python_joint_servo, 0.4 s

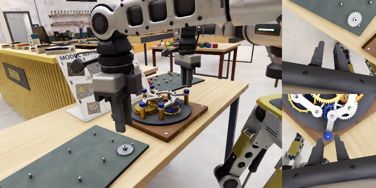R joints 90 41 -87 127 -88 93 -114, 328 -116 123, 0 0 -100, 35 -94 0, 25. L joints 108 34 -112 68 -72 85 7, 554 240 160, 0 0 -100, -40 -92 0, 22. Torso joints 425. Base. Camera 506 600 363, 1 -93 -36, -100 1 -7
right.servo_j([1.568, 0.710, -1.518, 2.215, -1.544, 1.616, -1.990])
right.gripper.move(0.025)
left.servo_j([1.879, 0.587, -1.954, 1.193, -1.254, 1.478, 0.130])
left.gripper.move(0.022)
torso.move(0.425)
base.move(0.000, 0.000, 0.000)

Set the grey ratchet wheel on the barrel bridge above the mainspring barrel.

right.servo_j([1.622, 0.963, -1.469, 2.250, -1.457, 1.661, -2.069])
left.servo_j([1.774, 0.378, -1.937, 1.074, -1.260, 1.413, 0.215])
